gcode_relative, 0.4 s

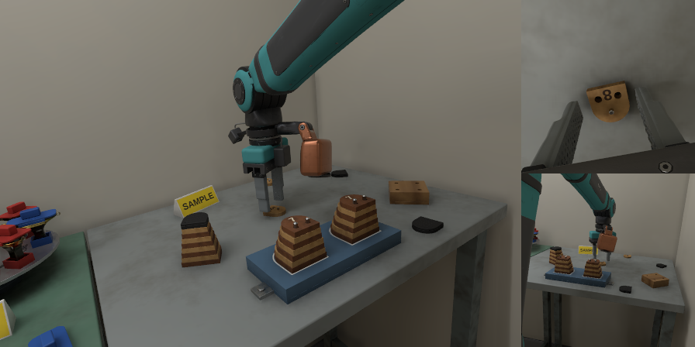R 698 269 29, 0 0 -100, 82 -58 0, 53. Camera 93 328 263, 96 -7 -28, -10 -99 -11

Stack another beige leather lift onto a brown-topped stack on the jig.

G91 G1 X0.2 Y-0.7 Z-6.0 A0.0 B0.0 C0.0 S26.7
